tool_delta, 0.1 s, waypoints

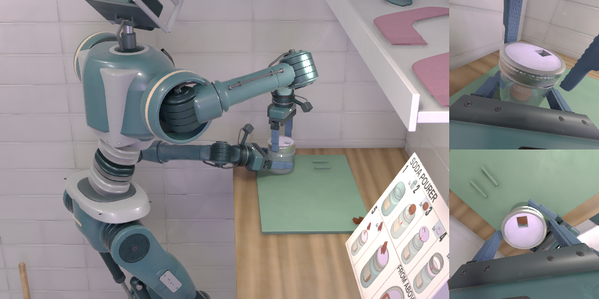R 171 851 1884, -1 100 0, -44 -1 -90, 98. L 174 914 1885, 91 25 32, 33 1 -95, 84. Base. Camera 961, 0 42 91, 100 1 0

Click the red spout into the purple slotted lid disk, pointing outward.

R504502482500500500500 L500500500501500499490 B500500500
